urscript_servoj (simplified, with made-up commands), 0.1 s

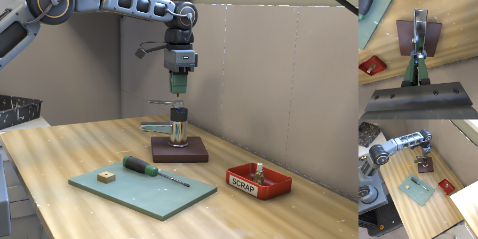R joints -9 41 60 0 79 -167, 623 90 1031, 0 0 -100, 7 100 0, 7. Torso joints 468. Camera 154 -977 1244, 39 89 -25, 92 -40 2
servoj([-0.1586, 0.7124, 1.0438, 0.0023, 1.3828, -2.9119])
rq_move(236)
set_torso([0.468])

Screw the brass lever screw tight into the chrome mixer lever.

servoj([-0.1584, 0.7231, 1.0409, 0.0022, 1.3751, -2.9116])
rq_move(244)
